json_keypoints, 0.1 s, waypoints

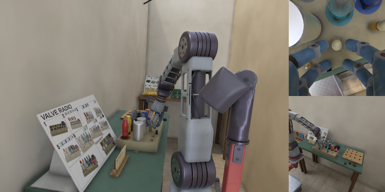R 502 -391 80, 22 -9 -97, -37 -93 1, 24, tips 18 -20 147, 18 20 146, -18 17 146, -18 -17 146. Base. Camera 406 629 426, 15 -97 -18, -99 -16 4
{"arm": {"points": [475.6, -379.5, 196.3, 510.5, -370.2, 79.7, 494.2, -411.3, 80.0], "thumb": [18.3, -20.3, 146.6], "index": [18.4, 20.0, 146.5], "middle": [-18.4, 16.9, 145.7], "ring": [-18.4, -16.8, 145.6]}, "base": [0.0, 0.0, 0.000]}

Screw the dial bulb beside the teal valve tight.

{"arm": {"points": [473.1, -406.3, 196.4, 497.7, -380.4, 79.9, 505.8, -422.5, 80.1], "thumb": [18.3, -19.3, 146.8], "index": [18.4, 20.3, 146.3], "middle": [-18.4, 18.7, 146.9], "ring": [-18.4, -18.2, 146.6]}, "base": [0.0, 0.1, 0.000]}
